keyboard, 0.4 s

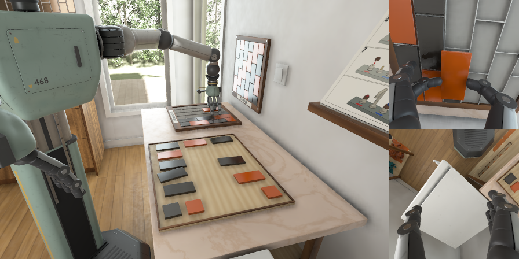R -238 230 213, 0 100 0, 50 0 87, 126, tips 0 -75 145, 23 74 147, 0 74 147, -23 74 147. L 103 468 1247, 1 100 -3, -25 3 97, 42, tips 0 31 130, 23 -78 145, 0 -29 131, -23 -79 145. Base. Camera 520, 0 44 90, 100 0 0

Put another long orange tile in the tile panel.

L> f1 w3 x14
